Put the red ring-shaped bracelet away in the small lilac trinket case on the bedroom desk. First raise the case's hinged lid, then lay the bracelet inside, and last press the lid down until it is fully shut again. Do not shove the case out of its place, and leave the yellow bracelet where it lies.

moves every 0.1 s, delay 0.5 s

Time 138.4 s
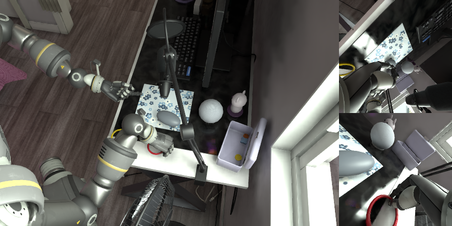C559 R492734356500600501599500484002t513531605i518546606m503544606r490542603l477544592e428716295 L464699400590461482462408511000t528434579i524408602m504466554r492468549l481469546e352662438

R499504499
R499501500
R499497500
R499491500
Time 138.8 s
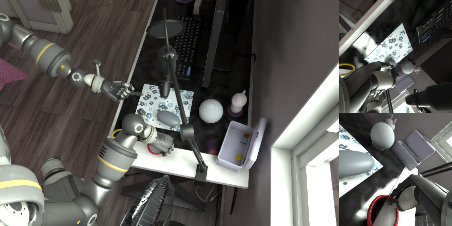C559 R492735356500600501599500484000t512532604i517545606m503544605r490539602l477540592e428716295 L464699400590461482462408511000t528434579i524408602m504466554r492468549l481469546e352662438

R500486500
R500484500
R501483500e511497500
R506483498502503498500e513497498
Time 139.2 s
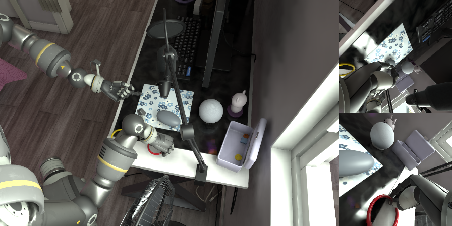C559 R492734356500600500599500484000t513532605i519546606m504544605r490538602l477540592e428716295 L464699400590461482462408511000t528434579i524408602m504466554r492468549l481469546e352662438

R510485496504505497500
R507491497
R502497499
hold
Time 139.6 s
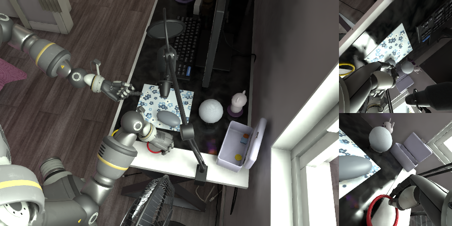C559 R492729356500600500599500484000t513532605i519545606m504544605r490538602l477540592e429715296 L464699400590461482462408511000t528434579i524408602m504466554r492468549l481469546e352662438

hold
R508492499503502498500
R517483498508504497500
R524476498511505496500
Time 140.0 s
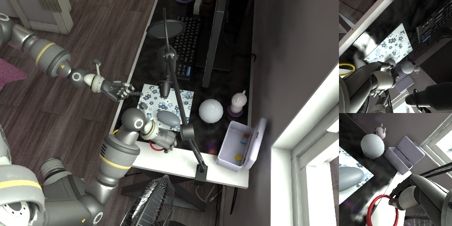C559 R495723355503600504598498479000t513532605i519545606m504545605r490538602l477540592e433714296 L464699400590461482462408511000t528434579i524408602m504466554r492468549l481469546e352662438

R529473500513507494500
R532475504513509493500
R533480508511510492500t502512496
R535487509509511491500
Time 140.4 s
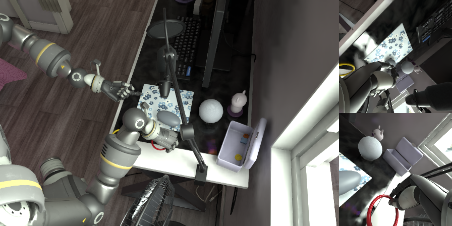C559 R497720354505600507597497477000t513532605i519545606m504545605r490538602l477540592e434714296 L464699400590461482462408511000t528434579i524408602m504466554r492468549l481469546e352662438

R538494509507512490500
R539500508504513490500e523487505
R538503506501514491500e526485503
R538504501500515491500e521485509
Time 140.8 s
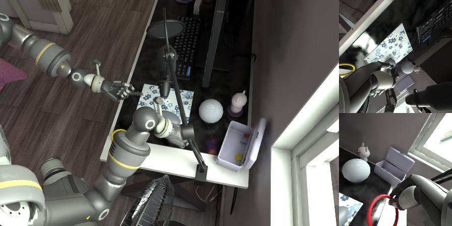C559 R511709356516596524593493465000t513532605i519545606m504545605r490538602l477540592e438711299 L464699400590461482462408511000t528434579i524408602m504466554r492468549l481469546e352662438

R536504498499515492500e517484513
R534505495497515493500
R533504491496515493500
R530504488495515494500
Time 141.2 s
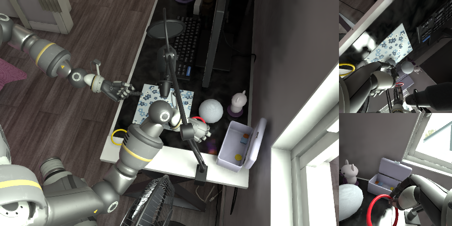C559 R528707359534590527583484447000t513532605i519546606m504544605r490538602l477540592e446707303 L464699400590461482462408511000t528434579i524408602m504466554r492468549l481469546e352662438

R528504487495516495500
R525503486496514496500
R520501487496512497500
R513501490497508499500
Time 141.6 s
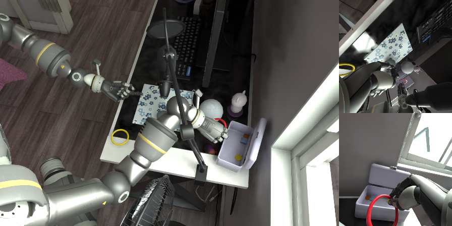C559 R545709357550586514567473430000t513532605i519546606m504544605r490538602l477540592e455699308 L464699400590461482462408511000t528434579i524408602m504466554r492468549l481469546e352662438

R507500494498504499500
hold
R500500499500501500500
hold
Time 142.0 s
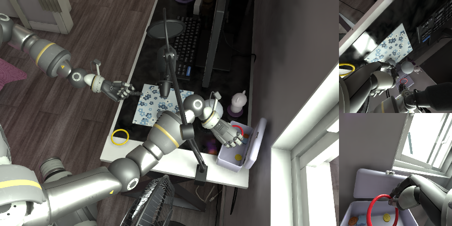C559 R557710351557582497547464420000t513532605i519546606m504544605r490538602l477540592e462689315 L464699400590461482462408511000t528434579i524408602m504466554r492468549l481469546e352662438

hold
R500507502
R500515504
R499520504e503493503
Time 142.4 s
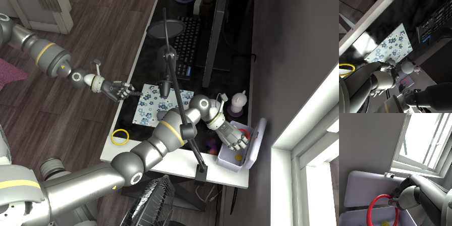C559 R560710348558581491542461418000t513532605i519546606m504544605r490538602l477540592e466683317 L464699400590461482462408511000t528434579i524408602m504466554r492468549l481469546e352662438

R499522503e504492503
R500522501e504489506
R501521502e504483511
R501516502e503480514
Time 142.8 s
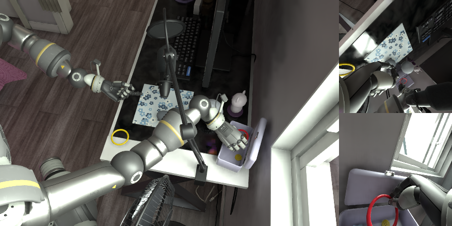C559 R559712349558581491542461418000t513532605i519546606m504544605r490538602l477540592e466683318 L464699400590461482462408511000t528434579i524408602m504466554r492468549l481469546e352662438

R500511500e501481514
R499507499e500487509
R499504499t502509497i499493498m500497499e499494504
R500502499t501503499i499498499m500499499
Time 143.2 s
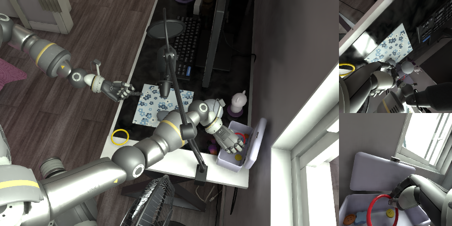C559 R559722350558581491542461418000t513532605i519546606m504544605r490538602l477540592e467679320 L464699400590461482462408511000t528434579i524408602m504466554r492468549l481469546e352662438

Rt500499500i500501500m500501500
Rr500501500l500501500
Rt500499500i500501500m500501500r500502500l500502500
Ri500501500m500501500
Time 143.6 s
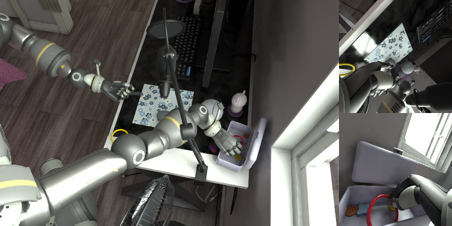C559 R559726350558581491542461418000t513532605i519546606m504544605r490538602l477540592e468671325 L464699400590461482462408511000t528434579i524408602m504466554r492468549l481469546e352662438

Rt500497500i500503500m500503500r500504500l500504500
Rt500494500i500506500m500507500r500509501l500508500
Ri500507500m500508500r500514501l499512500
Ri499505499r500509500l500511500
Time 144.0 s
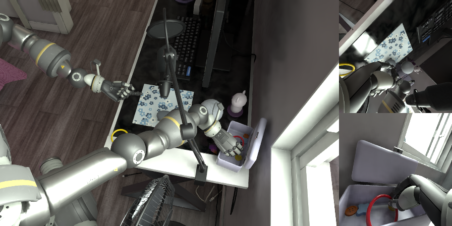C559 R559726350558581491542461418004t513530605i519547606m504546606r490538602l477541592e468671326 L464699400590461482462408511000t528434579i524408602m504466554r492468549l481469546e352662438

Rt499499499i499502499r500508500l500507500
hold
Rl500501500
hold
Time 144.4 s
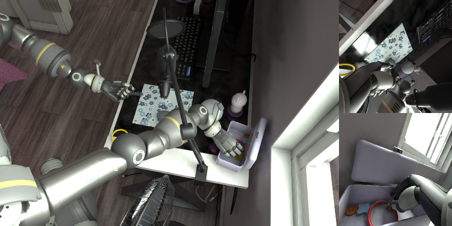C559 R559726350558581491542461418012t513526605i519551606m504550605r490545602l477547592e468671326 L464699400590461482462408511000t528434579i524408602m504466554r492468549l481469546e352662438

hold
hold
hold
R501493501e501511491
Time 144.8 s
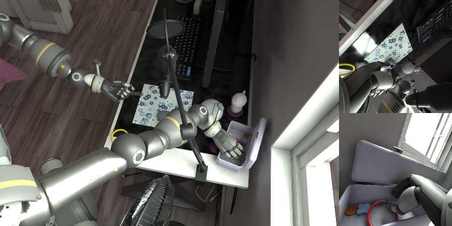C559 R559726349558581491542461418018t512525604i518554605m504555606r490555602l477556592e468671326 L464699400590461482462408511000t528434579i524408602m504466554r492468549l481469546e352662438

R500485502t500498500i500502500m500502500r500502500l500503500
R499479501t500494500i500506500m500506500r500506500l500506500
R498475501499500500500t500491500i500509500m500509500r500509500l500509500
R496473504497499500500t500489500i500511500m500511500r500510500l500511500
R493474507494499500500t500488500i500511500m500511500r500511500l500509500
R492475509491499501500t500488500i500511500m500511500r500511500l500509500
R493474510489498501500t500488500i500511500m500511500r500512500l500508499
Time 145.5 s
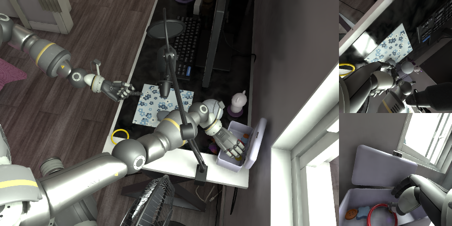C559 R559723350558581491542461418018t512524604i518555605m504555606r490555602l477556592e468675322 L464699400590461482462408511000t528434579i524408602m504466554r492468549l481469546e352662438

R498473508488497501500t500489500i500511500m500511500r500511500l500509498
R504474505486496502500l500508497
R512478501486495503500
R518483498486494504500
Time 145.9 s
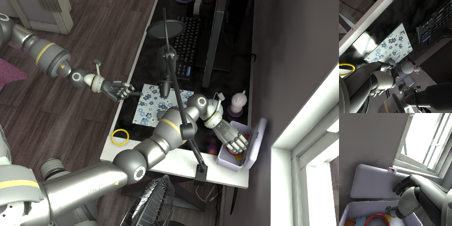C559 R557712351557581488543457420041t512513604i518566605m504567606r490566602l477568592e468680318 L464699400590461482462408511000t528434579i524408602m504466554r492468549l481469546e352662438

R519492494487493506500
R516501492488492507500
R511506491491493506500
R507506493494494505500e506506487
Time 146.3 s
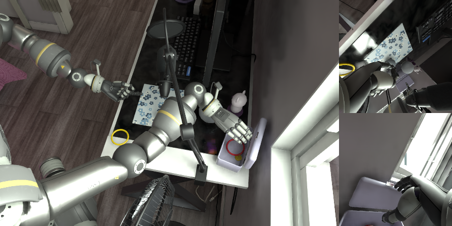C559 R557700354556579475547445431067t512500604i518579605m504579606r490580603l477578591e468675321 L464699400590461482462408511000t528434579i524408602m504466554r492468549l481469546e352662438

R503504496
hold
hold
hold
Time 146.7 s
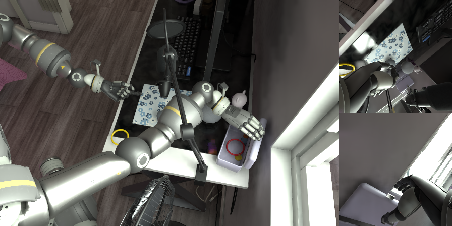C559 R564696352553578465559437449070t512498604i518580605m504581606r490581603l477582589e471669322 L464699400590461482462408511000t528434579i524408602m504466554r492468549l481469546e352662438

R502508499500500501500
R503515498501500501500
R503515499501500501500
R502512500501500502500
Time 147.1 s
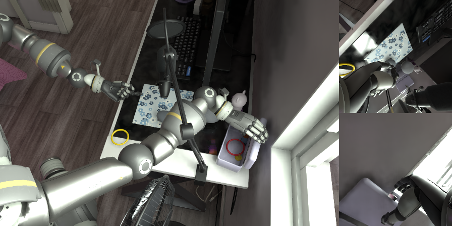C559 R566698350551578464564437456070t512498604i518580605m504581606r490581603l477582589e473671318 L464699400590461482462408511000t528434579i524408602m504466554r492468549l481469546e352662438

R495505503503500503500
R487500506504499505500
R481497508505499508500
R478496509507499510500r500498500
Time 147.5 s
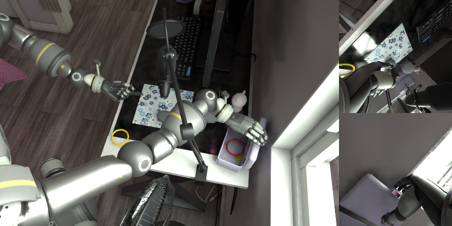C559 R566702349550579464565438455070t512498604i518580605m504581606r490581603l477582589e473670319 L464699400590461482462408511000t528434579i524408602m504466554r492468549l481469546e352662438

R476496510508499510500
R476499509507498510500
R476504510506498510500e495511495
R477508509506498509500
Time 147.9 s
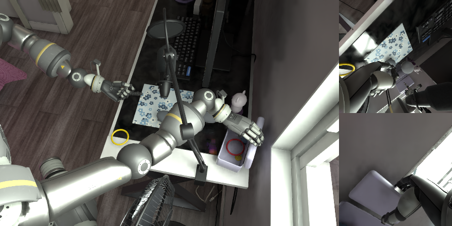C559 R563704351545583468569445453070t512498604i518580605m504581606r490582602l477582589e472672319 L464699400590461482462408511000t528434579i524408602m504466554r492468549l481469546e352662438

R479512508505497508500
R481516507504497507500
R485517506503497506500
R489517504502496504500
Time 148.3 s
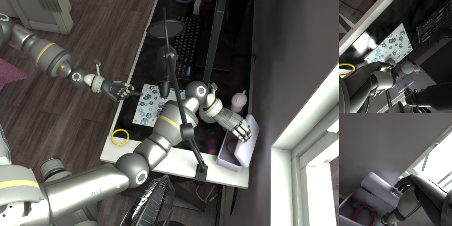C559 R552703356532592479577462450070t512498604i518580605m504581606r490581602l477582589e469680315 L464699400590461482462408511000t528434579i524408602m504466554r492468549l481469546e352662438

R495515501501496502500
R500513499
R501512498500499501500
R500511498
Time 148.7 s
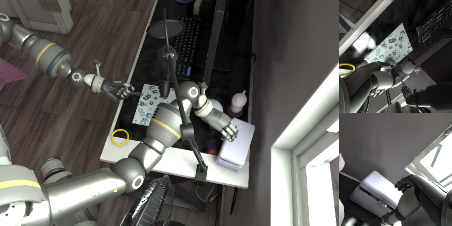C559 R543709360522597487583474451070t512498604i518580605m504581606r490581602l477582589e466685314 L464699400590461482462408511000t528434579i524408602m504466554r492468549l481469546e352662438

R499515497
R499518497
R500517497m499498501
R500515497m499497502
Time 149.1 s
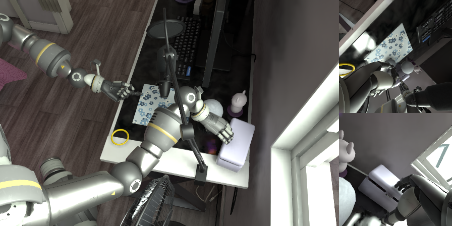C559 R541715360520597490586477454070t512498604i518580605m503581605r490581602l477582589e464689312 L464699400590461482462408511000t528434579i524408602m504466554r492468549l481469546e352662438

Rm499496502
Rm499495503
R501513496i500497501m499494504
R502510497
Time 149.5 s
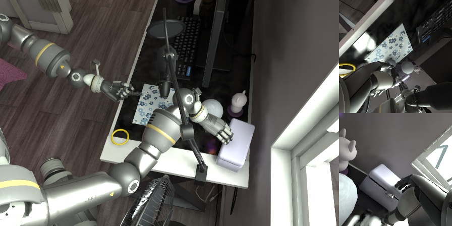C559 R540717360522597489586475455072t512498604i518582605m504583603r490581602l477582589e463690312 L464699400590461482462408511000t528434579i524408602m504466554r492468549l481469546e352662438

R502508497m499493504
R502506498i500497500
R503505497m499494503
R504506497i500500499
R506507496
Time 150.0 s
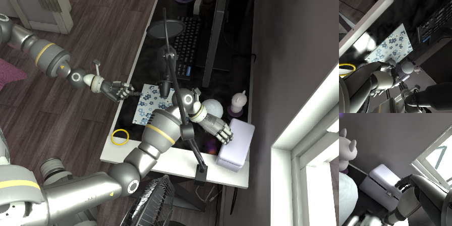C559 R540717360523597489586474455072t512498604i518582605m504584603r490581602l477582589e463690312 L464699400590461482462408511000t528434579i524408602m504466554r492468549l481469546e352662438

R507508495i500502500m499498501
R507509495
R506509496m500503500
R505509496m500505500
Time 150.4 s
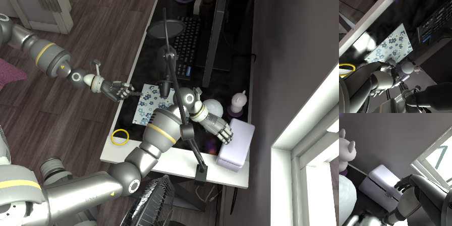C559 R541716360522597489586475455069t512498604i518578606m503580606r490581602l477582589e463690312 L464699400590461482462408511000t528434579i524408602m504466554r492468549l481469546e352662438

R503507497m501507501
R501505498m501506501
R501501499m501506501
R500496500
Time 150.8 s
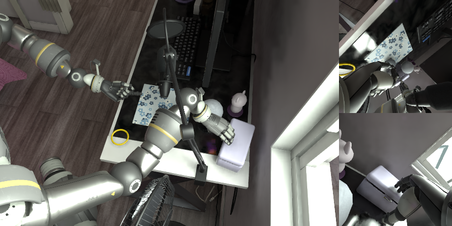C559 R543715359521597489586476455067t512498604i518580605m502574606r490581602l477582589e464688312 L464699400590460482462408511000t528434579i524408602m504466554r492468549l481469546e352662438

R500489500e504495498
R500483500m500499499
R500489499
R500498500
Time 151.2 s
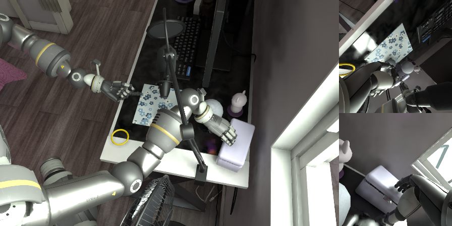C559 R544716359521597489586477455069t512498604i518580605m503579606r490581602l477582589e465688312 L464699400590461482462408511000t528434579i524408602m504466554r492468549l481469546e352662438

hold
hold
R492500502502503502500
R484501503503507505500
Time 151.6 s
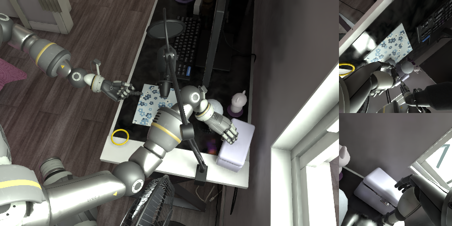C559 R544711359520598490586478454071t512498604i518580605m504582606r490581602l477582589e466687312 L464699400590460482462408511000t528434579i524408602m504466554r492468549l481469546e352662438

R480503504503509506500
R480506504504509506500
R485510504504509506500
R491513503504509506500
